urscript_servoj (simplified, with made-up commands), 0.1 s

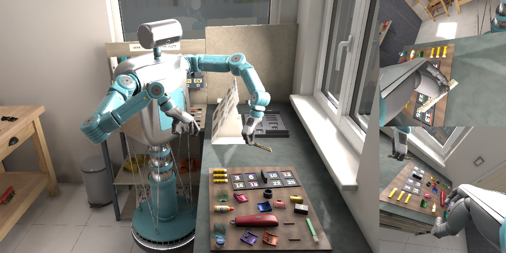R joints 59 65 -33 130 68 -88 37, 440 -270 289, 0 0 -100, 97 26 0, 25, tips 16 19 107, 16 75 107, 6 44 74. L joints 103 14 -121 62 129 -58 -65, 547 99 131, 4 31 -95, 15 94 32, 0, tips 15 -39 123, 21 -52 125, 3 -52 125. Torso joints 327. Base. Camera 1165 -1125 878, -57 70 -44, 79 61 -5
right: servoj([1.0219, 1.1327, -0.5703, 2.2706, 1.1881, -1.5325, 0.6538])
right: rq_move(188)
right: set_thumb([0.016, 0.019, 0.107])
right: set_index([0.016, 0.075, 0.107])
right: set_middle([0.006, 0.044, 0.074])
left: servoj([1.7994, 0.2421, -2.1204, 1.0880, 2.2574, -1.0202, -1.1289])
left: rq_move(255)
left: set_thumb([0.015, -0.039, 0.123])
left: set_index([0.021, -0.052, 0.125])
left: set_middle([0.003, -0.052, 0.125])
set_torso([0.327])
set_base([0.000, 0.000, 0.0000])

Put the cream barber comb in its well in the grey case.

right: servoj([1.0187, 1.1336, -0.5712, 2.2714, 1.1856, -1.5306, 0.6542])
right: rq_move(189)
right: set_thumb([0.017, 0.019, 0.107])
right: set_middle([0.006, 0.043, 0.073])
left: servoj([1.7807, 0.4300, -2.0750, 1.2458, 2.2218, -1.0601, -1.3601])
left: set_thumb([0.016, -0.049, 0.120])
left: set_index([0.020, -0.045, 0.122])
left: set_middle([0.004, -0.048, 0.123])
set_torso([0.328])
